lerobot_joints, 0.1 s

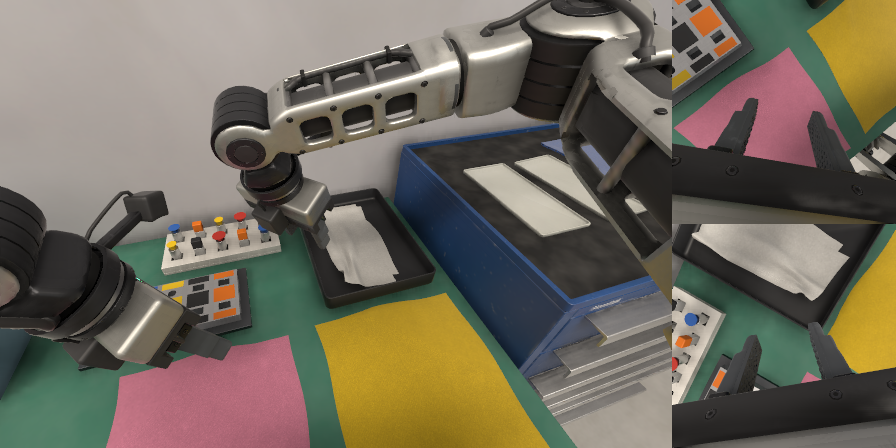R joints 106 21 -107 100 85 -90 -52, 467 -107 152, 24 -30 -93, -78 -62 0, 50. L joints 103 43 -102 131 -94 60 40, 343 51 152, 16 -37 -92, -78 -61 11, 53. Torso joints 403. Base. Head -20 40. Camera 120 -29 466, 72 -26 -64, -34 -94 0
{"right_j1.pos": 105.6, "right_j2.pos": 21.3, "right_j3.pos": -107.1, "right_j4.pos": 99.8, "right_j5.pos": 85.0, "right_j6.pos": -90.3, "right_j7.pos": -51.6, "right_grip.pos": 46, "left_j1.pos": 103.1, "left_j2.pos": 42.9, "left_j3.pos": -102.1, "left_j4.pos": 131.4, "left_j5.pos": -94.0, "left_j6.pos": 59.5, "left_j7.pos": 39.7, "left_grip.pos": 48, "t1.pos": 403.1, "forward.pos": 0.0, "left.pos": 0.0, "turn_left.pos": 0.0, "pan.pos": -20.1, "tilt.pos": 40.0}

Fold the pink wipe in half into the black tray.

{"right_j1.pos": 105.0, "right_j2.pos": 19.1, "right_j3.pos": -106.0, "right_j4.pos": 102.8, "right_j5.pos": 87.5, "right_j6.pos": -93.3, "right_j7.pos": -39.9, "right_grip.pos": 49, "left_j1.pos": 102.7, "left_j2.pos": 49.3, "left_j3.pos": -102.6, "left_j4.pos": 134.2, "left_j5.pos": -91.6, "left_j6.pos": 60.0, "left_j7.pos": 27.9, "left_grip.pos": 48, "t1.pos": 403.0, "forward.pos": -0.1, "left.pos": 0.0, "turn_left.pos": 0.0, "pan.pos": -20.1, "tilt.pos": 40.0}
